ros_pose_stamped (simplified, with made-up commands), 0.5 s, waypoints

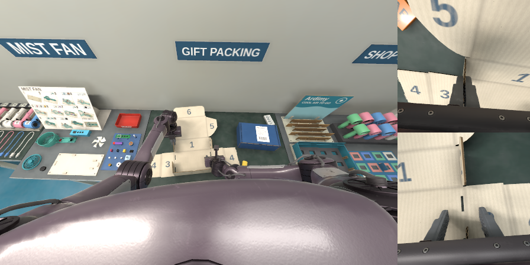R 394 -119 831, 56 0 -83, 1 -100 0, 52. L 499 117 864, -29 5 -96, 3 -100 -6, 2. Base. Head -6 60. Camera 122 -8 1638, 49 -5 -87, -10 -99 0
right_pose: {position: {x: 0.3937, y: -0.1186, z: 0.8308}, orientation: {x: -0.955, y: -0.002, z: -0.295, w: 0.001}}
right_gripper: {position: 0.0520}
left_pose: {position: {x: 0.4989, y: 0.1173, z: 0.8638}, orientation: {x: -0.989, y: -0.020, z: 0.144, w: 0.030}}
left_gripper: {position: 0.0018}
base: {forward: 0.0000, left: 0.0000, turn_left: 0.000}
head: {pan: -0.100, tilt: 1.051}

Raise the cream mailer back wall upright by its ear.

right_pose: {position: {x: 0.3928, y: -0.1200, z: 0.8278}, orientation: {x: -0.954, y: -0.003, z: -0.301, w: 0.000}}
left_pose: {position: {x: 0.4637, y: 0.1188, z: 0.8751}, orientation: {x: -0.994, y: -0.025, z: -0.107, w: 0.024}}
left_gripper: {position: 0.0008}
base: {forward: 0.0001, left: 0.0000, turn_left: 0.000}
head: {pan: -0.099, tilt: 1.050}
